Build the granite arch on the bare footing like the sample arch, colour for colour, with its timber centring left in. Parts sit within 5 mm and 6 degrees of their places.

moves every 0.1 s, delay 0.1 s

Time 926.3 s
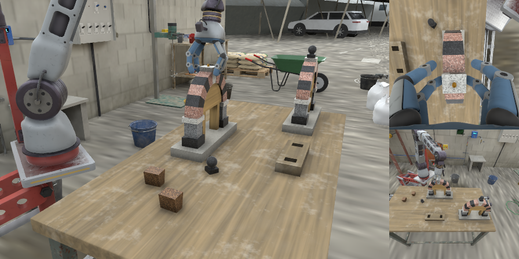C520 R511542498491598482411500545065t518459646i518541646m482528646r482472646e426462491

hold
R500501500m500514500r500486500
Rm500515500r500485500
Rm500517501r500483501
R500501500m500512500r500488500
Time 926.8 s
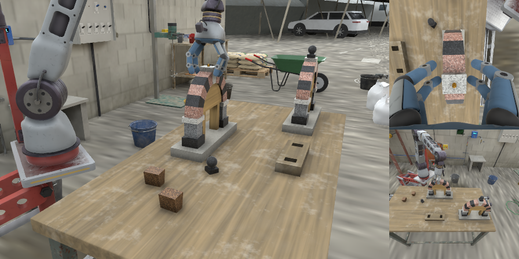C520 R511543498491598482411500545065t518459646i518541646m482538646r482462646e426462490

Rm500503500r500497500
Rm500498500r500502500
Rr500504500
hold
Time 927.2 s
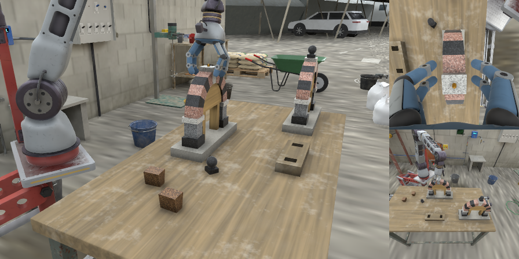C520 R511543498491598482411500545065t518459646i518541646m482543646r482456646e426462491

Rm500498500
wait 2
R500496501t500503500i500496500m500497500r500504500
R500491501t500505500i500495500m500495500r500505500
R501482502i500495500r500505500
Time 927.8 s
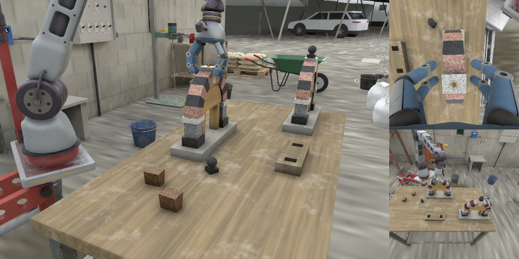C520 R511542498491598482411500545063t518460646i518539646m482540646r482460646e426462491

R501476501i500496500m500495500r500504500
R501474496t500513498i500481497m500481497r500519497
R501478487500501500500t500501500i500499500m500498500r500502500
R500487470500503499500
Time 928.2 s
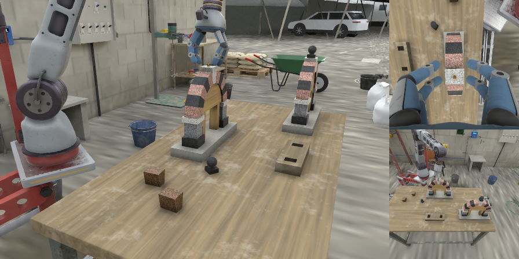C520 R511533498491598482411500545042t518470646i518528645m482529645r482471645e425461490

R499495454501506498500
R498501442502511497500m500504501
R498507440503514496500
R498519444503516496500
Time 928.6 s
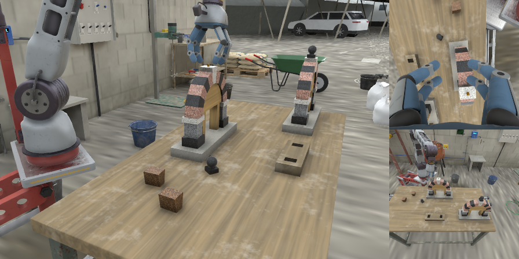C520 R511531479492599485416501555053t518465646i518534646m482534646r482466646e422460485

R498531450503516496500
R499545458503517496500
R498553464503518496500
R499560469504519496500
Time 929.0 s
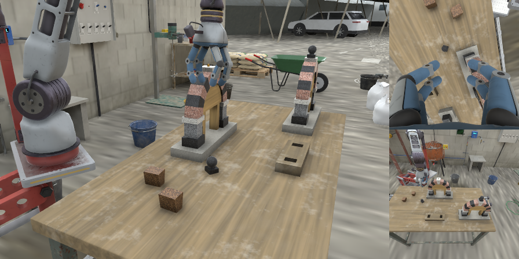C520 R511545460495600492431503572053t518465646i518535646m482535647r482465646e422460478

R499560472504518496500
R499560476504516496500
R499558480503514497500
R499551484502510498500
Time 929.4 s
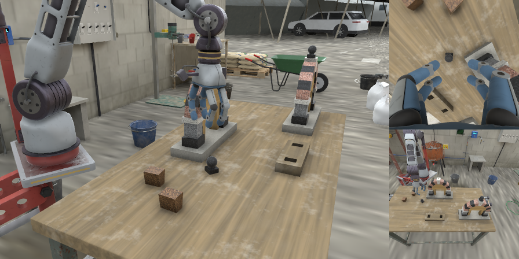C520 R510569449499600499451501587053t518465646i518535646m482535647r482465646e428463471

R499542489501505499500
R499528494
R500518497
R500508499
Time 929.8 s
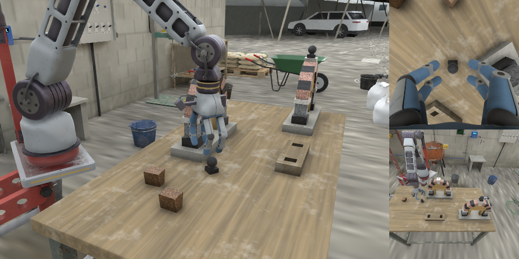C520 R510584445500600500457500590053t518465646i518535646m482535647r482465646e436467467

R500503500
hold
hold
R500505500
R500511499
